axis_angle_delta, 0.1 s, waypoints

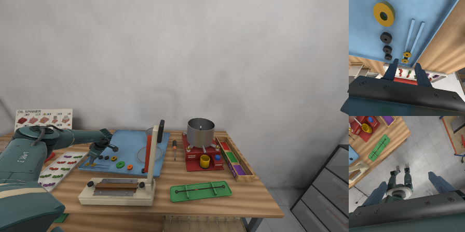R 369 -193 1387, 0 0 -100, 0 -100 0, 110. L 390 706 909, -18 50 -85, -94 -33 0, 44. Base. Head 25 25. Camera 113 38 1446, 82 38 -42, 42 -91 0

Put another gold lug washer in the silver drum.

right position: 0.0 0.0 -0.1
left position: -0.7 1.9 -3.6; rotation: -0.44 0.90 -0.04 0.4
base: 0.0 0.0 0.0
head: -0.2 0.0
